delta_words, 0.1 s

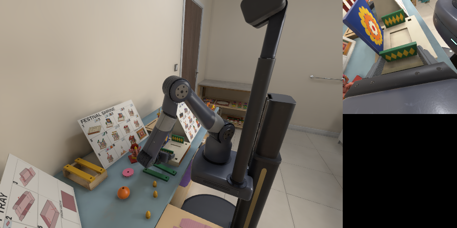R -16 572 765, 37 47 80, 91 0 -42, 87. Base. Camera 632, 1 39 92, 100 -3 0

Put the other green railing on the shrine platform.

R right 0 tipaway 0 open 10 B500500500
